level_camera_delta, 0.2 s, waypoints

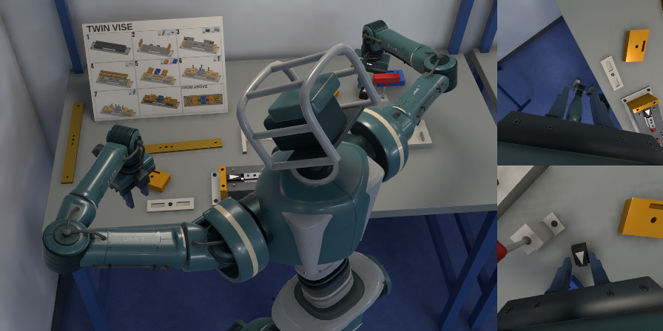R 370 1364 1532, 1 100 0, -95 1 32, 33. L -284 1234 976, 0 100 1, 63 -1 78, 39. Base. Camera 1409, 0 75 66, 100 1 0

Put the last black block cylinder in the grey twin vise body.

R498509501501500500500 L500500500 B500500500
